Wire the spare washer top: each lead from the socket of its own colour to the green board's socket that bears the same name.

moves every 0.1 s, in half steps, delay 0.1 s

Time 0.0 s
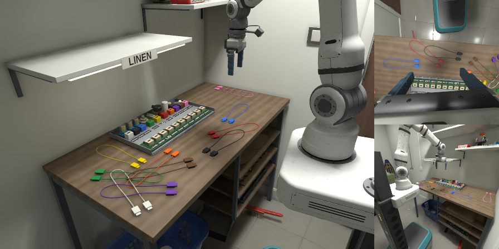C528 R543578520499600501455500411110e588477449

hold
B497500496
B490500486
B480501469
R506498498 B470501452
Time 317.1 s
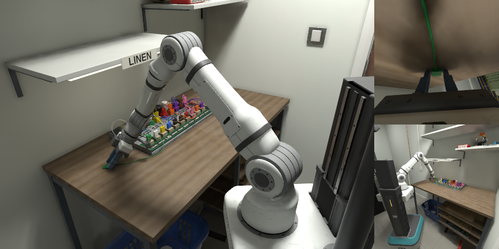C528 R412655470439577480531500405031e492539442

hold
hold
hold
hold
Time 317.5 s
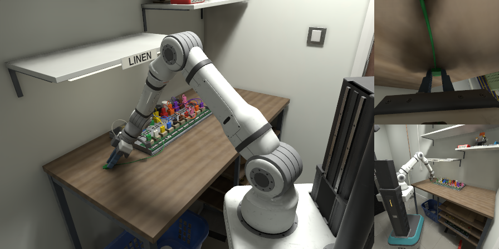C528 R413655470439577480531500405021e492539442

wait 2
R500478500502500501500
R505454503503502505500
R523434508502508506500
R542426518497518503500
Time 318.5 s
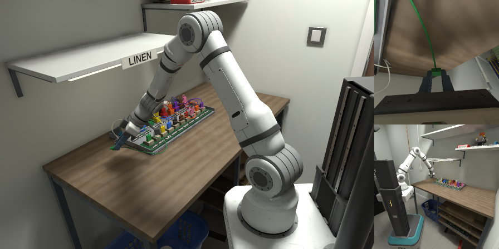C528 R425633478433574494497489401021e509522434

R540462558469568502500
R537468561469568502500
R531472562469568506500
R528478565469568508500
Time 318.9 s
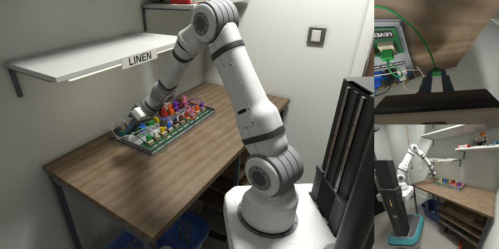C528 R434625490432573511451466420021e516518431

R525482562468566511500
R521484556466564513500
R516486554463562516500
R516488552461562518500
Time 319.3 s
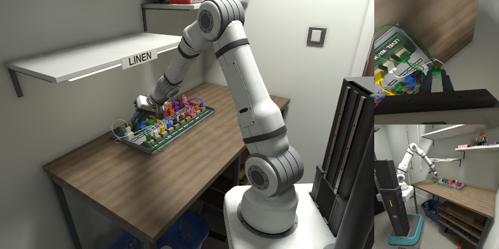C528 R439621503435571525425445462021e518518432

R515492548462560520500
R514492546461558523500
R512492544459558525500
R511490543460556527500
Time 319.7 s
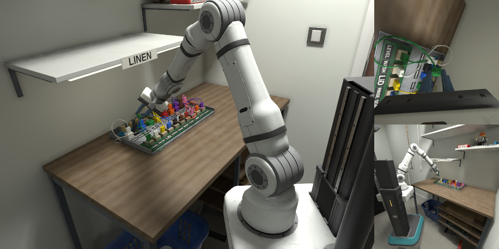C528 R442620512436570532428431508021e519518435

R509492541460556527500
R509494543458556530500
R510494545459554532500
R509492543459552532500
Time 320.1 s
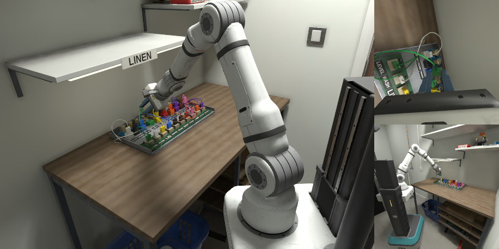C528 R444618521436567537457428555021e519520438

R509492543459552532500
R510494547459552532500
R509494551459552534500
R508496556460552535500
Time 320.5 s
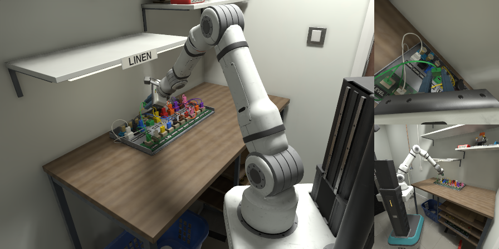C528 R447616533436564543506449586021e520523443

R507496564460552537500
R504502569462552535500
R493530566464546530500
R480560557469536525500
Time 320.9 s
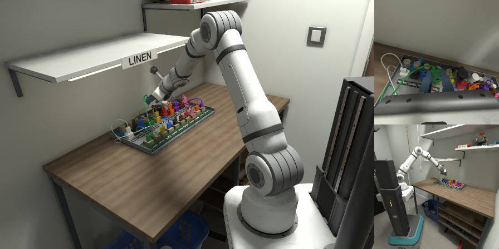C528 R448617546437560549549483585021e518530451

R483582536478520512500
R491584513486506502500
R498568501491500498500
R499548498495500497500
